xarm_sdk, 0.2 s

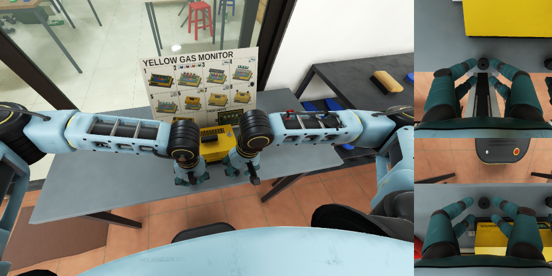R 307 -158 52, 0 0 -100, 0 100 0, 30, tips 18 -23 130, 19 23 131, -19 23 131, -19 -23 131. L 308 -2 52, 0 0 -100, 0 -100 0, 20, tips 19 18 131, 19 -18 131, -19 -18 131, -19 18 131. Base. Head -11 56. Camera 123 -14 551, 55 -11 -83, -19 -98 0
right.set_servo_cartesian([307.2, -158.0, 52.2, 179.9, 0.0, 179.9])
right.set_gripper_position(229)
right.move_thumb(18.2, -23.4, 130.4)
right.move_index(18.6, 22.9, 130.9)
right.move_middle(-18.6, 22.9, 130.8)
right.move_ring(-18.6, -23.4, 130.7)
left.set_servo_cartesian([308.1, -1.7, 52.1, 179.9, 0.0, -0.1])
left.set_gripper_position(154)
left.move_thumb(18.5, 18.3, 131.4)
left.move_index(18.6, -18.2, 130.9)
left.move_middle(-18.6, -18.2, 130.9)
left.move_ring(-18.6, 17.9, 131.1)
base.move(0.0, 0.0, 0.0)
head.move(-10.9, 56.0)

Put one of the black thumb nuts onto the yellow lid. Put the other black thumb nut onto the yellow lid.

right.set_servo_cartesian([308.5, -156.2, 45.2, 179.9, 0.0, 179.9])
right.set_gripper_position(181)
right.move_thumb(18.2, -20.4, 130.4)
right.move_index(18.6, 18.9, 130.9)
right.move_middle(-18.6, 18.9, 130.8)
right.move_ring(-18.6, -19.4, 130.7)
left.set_servo_cartesian([309.1, -1.9, 45.2, 179.9, 0.0, -0.1])
left.set_gripper_position(153)
left.move_thumb(18.5, 17.8, 131.1)
left.move_index(18.6, -18.4, 131.4)
left.move_middle(-18.6, -18.5, 131.4)
left.move_ring(-18.6, 17.7, 131.6)
base.move(0.0, -0.1, 0.0)
